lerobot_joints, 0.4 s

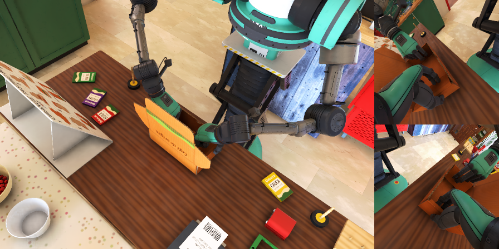R joints 67 47 -84 97 95 -60 -54, 425 -105 923, 3 -12 -99, -10 99 -12, 2, tips 17 36 124, 21 54 124, 2 52 121, -10 43 55, -22 42 50. L joints 34 26 -34 96 67 -92 -56, 431 87 945, 0 10 -100, 10 99 10, 34, tips 15 -22 124, 23 -70 125, 6 -71 124, -10 -40 63, -22 -40 57. Torso joints 359. Base. Camera 913 310 1750, -50 -34 -80, -63 78 6
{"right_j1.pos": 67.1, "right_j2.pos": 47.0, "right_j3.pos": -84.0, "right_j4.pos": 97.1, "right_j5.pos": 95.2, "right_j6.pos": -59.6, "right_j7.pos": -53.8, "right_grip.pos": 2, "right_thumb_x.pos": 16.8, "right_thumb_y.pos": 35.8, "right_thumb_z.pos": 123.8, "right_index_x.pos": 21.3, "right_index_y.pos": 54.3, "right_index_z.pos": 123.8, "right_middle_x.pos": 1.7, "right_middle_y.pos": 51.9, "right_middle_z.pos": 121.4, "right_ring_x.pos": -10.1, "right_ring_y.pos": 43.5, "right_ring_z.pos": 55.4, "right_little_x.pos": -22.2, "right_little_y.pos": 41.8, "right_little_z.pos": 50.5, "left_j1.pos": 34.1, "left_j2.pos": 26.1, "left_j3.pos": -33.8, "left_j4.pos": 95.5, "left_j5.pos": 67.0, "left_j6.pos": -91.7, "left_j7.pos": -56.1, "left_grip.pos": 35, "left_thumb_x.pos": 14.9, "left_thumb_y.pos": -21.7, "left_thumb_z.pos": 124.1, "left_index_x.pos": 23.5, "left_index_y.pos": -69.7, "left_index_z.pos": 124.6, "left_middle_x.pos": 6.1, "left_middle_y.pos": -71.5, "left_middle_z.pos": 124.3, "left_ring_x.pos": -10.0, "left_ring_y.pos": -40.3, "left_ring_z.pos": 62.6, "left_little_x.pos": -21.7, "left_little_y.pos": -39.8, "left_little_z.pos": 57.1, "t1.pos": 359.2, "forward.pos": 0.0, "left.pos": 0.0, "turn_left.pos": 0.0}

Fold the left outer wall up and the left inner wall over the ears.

{"right_j1.pos": 66.5, "right_j2.pos": 46.7, "right_j3.pos": -84.4, "right_j4.pos": 96.4, "right_j5.pos": 95.1, "right_j6.pos": -59.1, "right_j7.pos": -54.3, "right_grip.pos": 0, "right_thumb_x.pos": 21.4, "right_thumb_y.pos": 75.3, "right_thumb_z.pos": 101.7, "right_index_x.pos": 19.7, "right_index_y.pos": 36.5, "right_index_z.pos": 115.2, "right_middle_x.pos": 5.3, "right_middle_y.pos": 40.2, "right_middle_z.pos": 114.8, "right_ring_x.pos": -10.2, "right_ring_y.pos": 43.3, "right_ring_z.pos": 55.6, "right_little_x.pos": -21.7, "right_little_y.pos": 41.8, "right_little_z.pos": 50.4, "left_j1.pos": 40.3, "left_j2.pos": 23.2, "left_j3.pos": -43.9, "left_j4.pos": 93.3, "left_j5.pos": 56.4, "left_j6.pos": -96.8, "left_j7.pos": -52.1, "left_grip.pos": 34, "left_thumb_x.pos": 15.0, "left_thumb_y.pos": -22.8, "left_thumb_z.pos": 124.3, "left_index_x.pos": 23.5, "left_index_y.pos": -70.3, "left_index_z.pos": 124.5, "left_middle_x.pos": 6.1, "left_middle_y.pos": -71.0, "left_middle_z.pos": 124.0, "left_ring_x.pos": -10.1, "left_ring_y.pos": -40.3, "left_ring_z.pos": 63.2, "left_little_x.pos": -21.2, "left_little_y.pos": -39.8, "left_little_z.pos": 57.5, "t1.pos": 358.7, "forward.pos": 0.0, "left.pos": 0.0, "turn_left.pos": 0.0}
